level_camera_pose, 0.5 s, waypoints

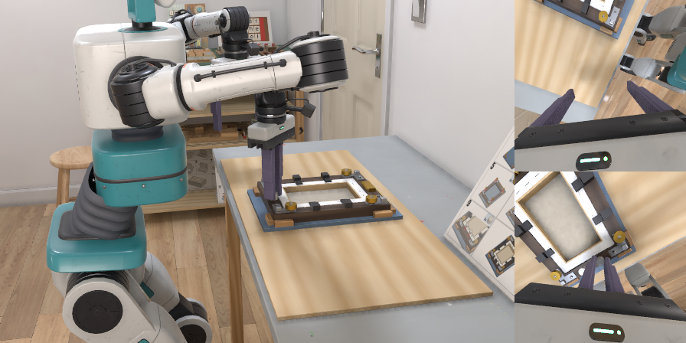R 23 507 1294, 0 100 0, -51 0 -86, 19. L -58 413 1570, 0 100 0, -76 0 -65, 128. Base. Camera 1350, -1 33 94, 100 3 0
R506627574500600500449500414019 L486603642500600500424500435128 B500500500

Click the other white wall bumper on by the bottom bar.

R506628574500600500400500492000 L486603642501600500424501435128
